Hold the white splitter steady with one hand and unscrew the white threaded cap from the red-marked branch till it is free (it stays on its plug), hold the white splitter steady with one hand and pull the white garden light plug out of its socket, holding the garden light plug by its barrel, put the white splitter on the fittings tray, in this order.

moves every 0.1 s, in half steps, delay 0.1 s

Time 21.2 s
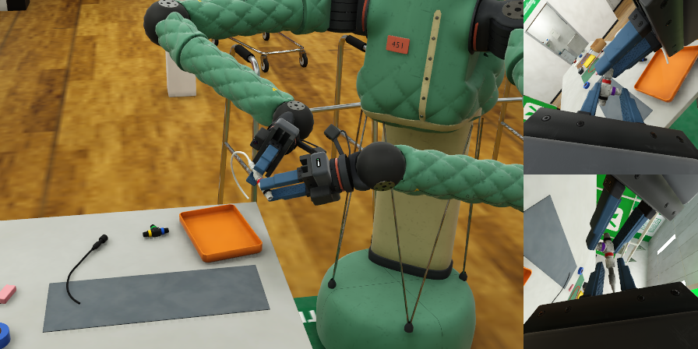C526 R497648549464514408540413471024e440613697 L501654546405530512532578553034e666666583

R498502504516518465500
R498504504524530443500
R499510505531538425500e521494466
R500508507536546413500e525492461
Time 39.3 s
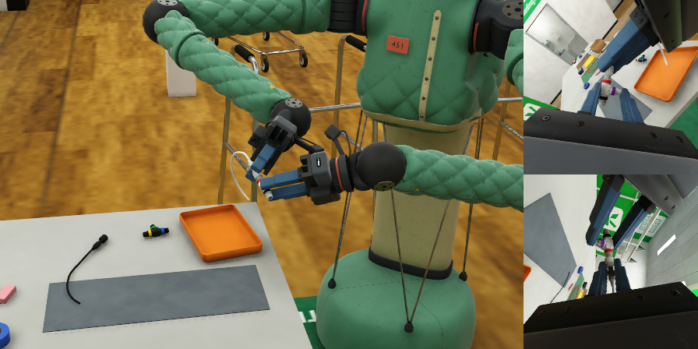C526 R496647551464514408540413471014e439613699 L501653546405530513532579553034e666666583

R497498507
hold
R499500505
hold
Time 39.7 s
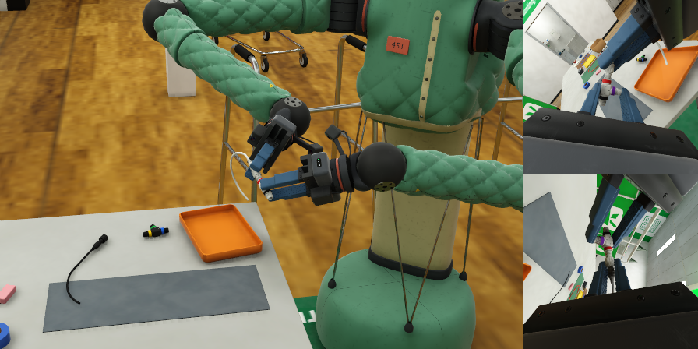C526 R495647551464514408540413471014e439611699 L501654546405530513532578553034e666666583

hold
R499500503500500500510
hold
hold
hold
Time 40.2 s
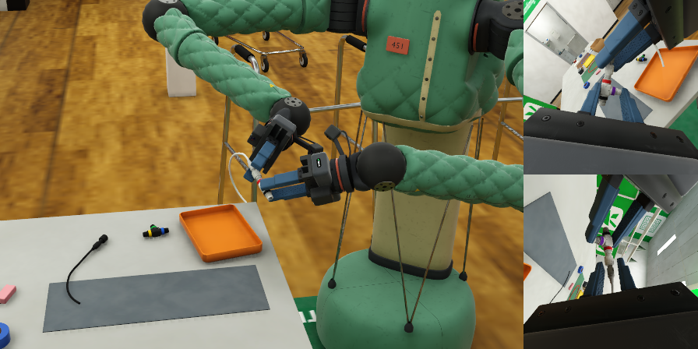C526 R495647551464514408540413471024e439611699 L501654546405530512532578553034e666666583

R498500504501504497500
R498500504503512493500
R499500505508524486500
R497500507513540476500
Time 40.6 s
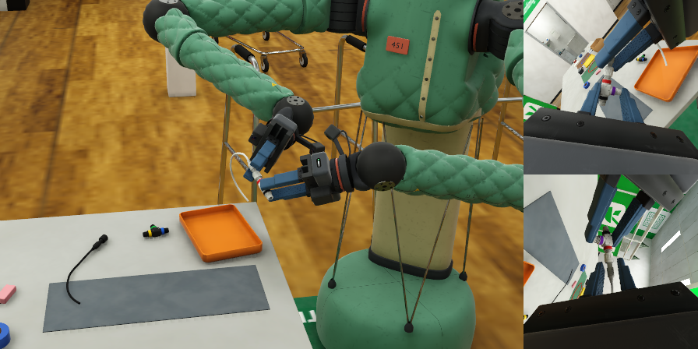C526 R495647552457519412533412465024e440611696 L501654546405530512532578553034e666666583

R496500509518550468500e542494435
R498502513519556465500e550492428
R499500514519558465500
R502500515520556467500
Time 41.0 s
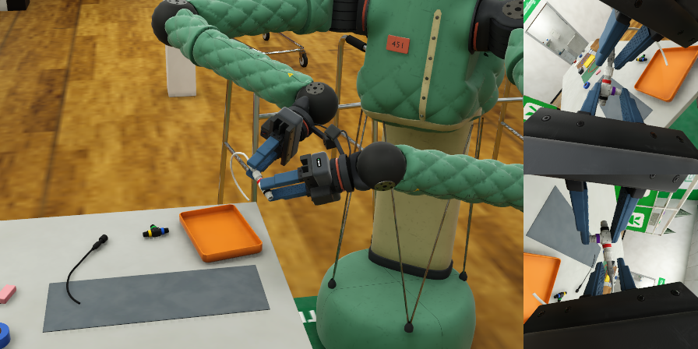C526 R495647553435542436495414449024e448611684 L501654546405530512532578553034e666666583

R502500515517548471500
R502500511511534479500
R500500507507520489476
L498500504
